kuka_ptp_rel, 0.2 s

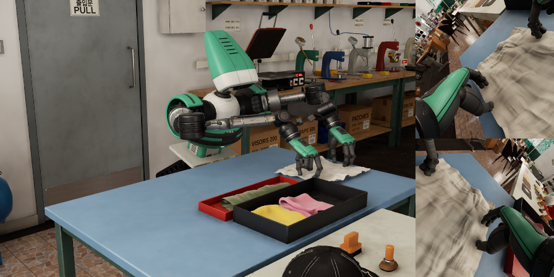R joints 115 36 -90 95 66 -69 54, 652 -74 18, -1 0 -100, 99 17 -1, 42, tips 15 18 125, 24 75 125, 6 76 125, -10 40 66, -21 39 59. L joints 126 47 -104 100 73 -60 52, 646 142 20, 0 -2 -100, -99 15 0, 42, tips 15 -18 124, 23 -75 126, 6 -76 125, -10 -40 66, -21 -39 59. Torso joints 98. Base. Camera 1668 -1438 555, -73 64 -23, 66 75 -1

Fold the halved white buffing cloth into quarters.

R: PTP_REL {A1 -0.36, A2 0.02, A3 -0.12, A4 0.05, A5 -0.37, A6 0.26, A7 0.16}
R: GRIP(42.6)
L: PTP_REL {A1 -0.31, A2 0.04, A3 -0.07, A4 -0.03, A5 -0.29, A6 0.24, A7 0.06}
